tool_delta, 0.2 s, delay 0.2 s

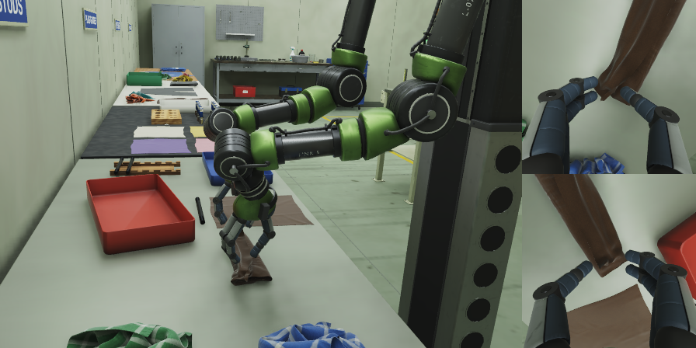R -45 434 1055, -11 98 -15, -99 -9 12, 47, tips 0 -33 145, 12 31 146, -12 31 147. L -18 434 875, -16 98 10, 86 9 51, 31, tips 0 25 145, 12 -24 147, -12 -24 147. Base. Camera 1316, 1 29 96, 100 -4 0

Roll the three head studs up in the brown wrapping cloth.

R500499503502501493501t500500500i500500500m500499500 L501501503498502508500t500500500i500500500m500500500 B500500500
